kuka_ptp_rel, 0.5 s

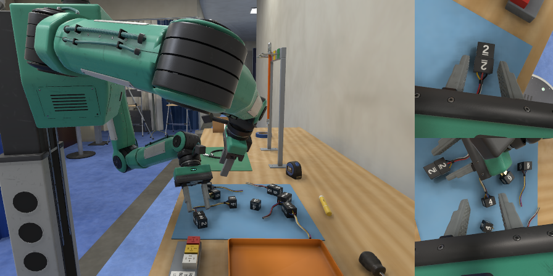R joints 76 50 -97 115 -80 61 -118, 449 -133 161, -22 43 -87, 13 90 41, 43. L joints 5 2 -48 109 25 -77 150, 369 -147 48, 9 -62 -78, -99 -15 0, 43. Torso joints 698. Base. Camera 293 -905 415, 14 97 -21, 99 -14 -2

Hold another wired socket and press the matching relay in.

R: PTP_REL {A1 0.42, A2 -8.08, A3 -2.30, A4 -10.36, A5 10.07, A6 14.19, A7 3.70}
L: PTP_REL {A1 8.87, A2 3.72, A3 3.09, A4 -1.75, A5 20.67, A6 -8.68, A7 -15.50}
